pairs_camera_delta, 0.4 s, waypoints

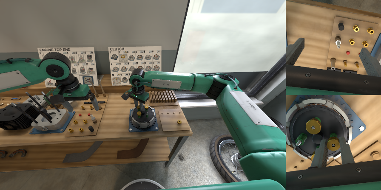R -25 73 599, 0 76 65, -85 -35 40, 24. L -276 63 444, 0 75 66, -100 3 -4, 110. Base. Camera 539, 0 -76 -65

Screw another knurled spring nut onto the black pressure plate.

R: position x=+1 y=+1 z=+1 rotation rx=+0.5 ry=+39.3 rz=+33.9 grip=-13 | L: position x=+0 y=+0 z=+0 rotation rx=-0.1 ry=+0.0 rz=+0.0 | base forward=+0 left=+0 turn_left=+0.0
